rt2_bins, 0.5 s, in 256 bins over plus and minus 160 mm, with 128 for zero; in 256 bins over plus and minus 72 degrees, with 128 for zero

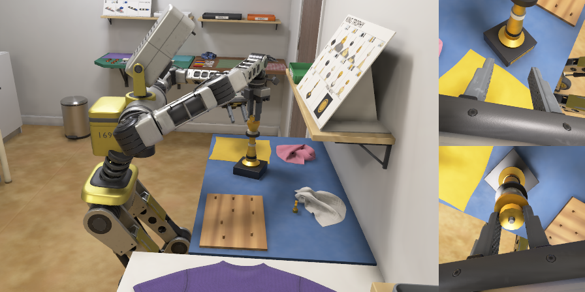R 445 127 241, 0 0 -100, 60 -80 0, 30. L 400 274 174, 23 -73 -64, -96 -29 0, 47. Base. Camera 284 -1310 751, 2 91 -41, 100 -1 2

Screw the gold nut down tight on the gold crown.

0 128 128 125 128 128 128 200 128 128 128 128 128 128 146 128 128 128
